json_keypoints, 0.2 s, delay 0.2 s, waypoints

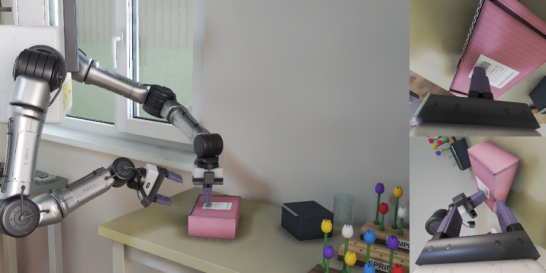R 405 -138 1079, 91 17 -38, -40 12 -91, 70. L 522 -74 1028, -1 -5 -100, 100 -3 -1, 0. Base. Camera 268 -1652 1573, 15 97 -21, 99 -15 2
{"right": {"points": [296.0, -157.7, 1125.1, 423.3, -143.0, 1120.4, 387.0, -132.2, 1038.5]}, "left": {"points": [523.8, -67.8, 1147.4, 532.1, -73.9, 1027.5, 512.1, -73.3, 1027.7]}, "base": [0.0, 0.0, 0.000]}

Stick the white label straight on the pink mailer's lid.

{"right": {"points": [296.5, -158.2, 1125.1, 423.7, -142.6, 1120.6, 387.6, -132.1, 1038.7]}, "left": {"points": [527.6, -32.0, 1204.3, 560.0, -39.4, 1084.0, 491.1, -37.3, 1085.0]}, "base": [0.5, 0.5, 0.000]}
